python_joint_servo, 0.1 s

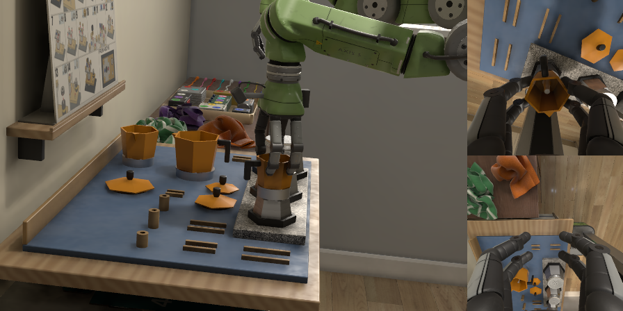R joints 35 -17 89 45 112 157 -104, 418 -432 1083, 0 1 -100, -100 -1 0, 45, tips 19 -30 147, 18 31 146, -18 30 147, -18 -30 146. L joints -9 -54 91 63 136 125 -105, 375 149 966, -1 0 -100, 34 -94 -1, 41, tips 19 31 146, 18 -26 146, -18 -25 146, -18 32 146. Torso joints 827. Base. Camera 343 1446 1329, 8 -96 -26, -99 -10 8
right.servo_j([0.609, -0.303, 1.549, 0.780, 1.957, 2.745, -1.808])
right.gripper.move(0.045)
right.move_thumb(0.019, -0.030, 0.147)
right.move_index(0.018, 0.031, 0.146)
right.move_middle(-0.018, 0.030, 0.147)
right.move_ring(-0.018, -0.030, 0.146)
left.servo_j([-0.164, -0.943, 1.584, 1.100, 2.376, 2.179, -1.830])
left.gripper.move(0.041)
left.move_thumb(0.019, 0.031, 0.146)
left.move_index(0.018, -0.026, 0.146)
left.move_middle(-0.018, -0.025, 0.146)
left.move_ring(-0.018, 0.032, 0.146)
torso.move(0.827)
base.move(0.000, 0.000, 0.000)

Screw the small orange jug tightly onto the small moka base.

right.servo_j([0.609, -0.303, 1.563, 0.768, 1.951, 2.753, -1.815])
right.move_index(0.018, 0.030, 0.146)
right.move_middle(-0.018, 0.031, 0.147)
left.servo_j([-0.163, -0.946, 1.584, 1.116, 2.365, 2.197, -1.841])
left.move_thumb(0.019, 0.032, 0.146)
left.move_index(0.018, -0.027, 0.146)
left.move_middle(-0.018, -0.026, 0.146)
left.move_ring(-0.018, 0.033, 0.146)
torso.move(0.824)
